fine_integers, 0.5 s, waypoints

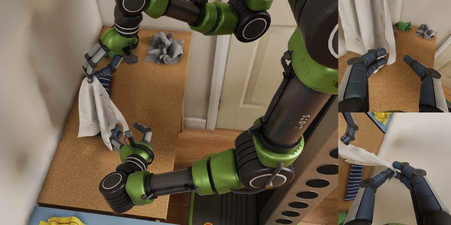R 510 21 1078, 62 48 -62, 46 42 79, 0, tips 0 -7 145, 12 4 148, -12 1 147. L 436 55 883, 43 -83 -34, -89 -46 0, 36, tips 0 27 146, 12 -26 146, -12 -26 146. Base. Camera 223 535 1697, 10 -56 -82, -99 -14 -3
51029,2071,107786,10479,22824,10850,0,0,-742,14547,1151,406,14785,-1152,112,14692,43648,5452,88276,18639,-11329,13035,3598,0,2740,14570,1152,-2580,14638,-1152,-2557,14643,0,0,0

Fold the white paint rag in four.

51038,2068,107767,10474,22823,10851,0,0,1426,13288,1151,-1674,13675,-1151,-1614,13692,43087,2885,87970,18634,-11319,13040,3629,0,2670,14494,1152,-2586,14647,-1152,-2590,14651,-5,-2,-1
